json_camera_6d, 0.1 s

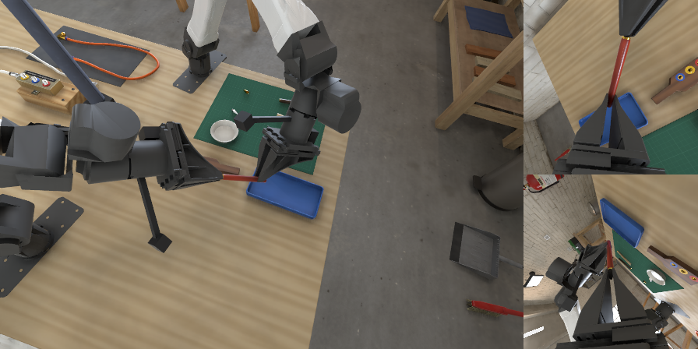R -83 5 493, 75 -11 66, -61 28 74, 8. L -3 2 548, -32 84 43, -48 -54 69, 10. Camera 585, 8 -48 -87
{"right": {"position": [-0.083, 0.005, 0.493], "rotation": [0.271, 0.952, -0.142, -0.609, 0.284, 0.741], "gripper": 0.008}, "left": {"position": [-0.003, 0.002, 0.548], "rotation": [-0.816, -0.012, -0.578, -0.483, -0.536, 0.692], "gripper": 0.010}}

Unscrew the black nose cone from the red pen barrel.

{"right": {"position": [-0.083, 0.004, 0.492], "rotation": [0.488, 0.779, -0.394, -0.518, 0.622, 0.588], "gripper": 0.003}, "left": {"position": [-0.004, 0.002, 0.548], "rotation": [-0.816, -0.011, -0.578, -0.484, -0.536, 0.692], "gripper": 0.005}}
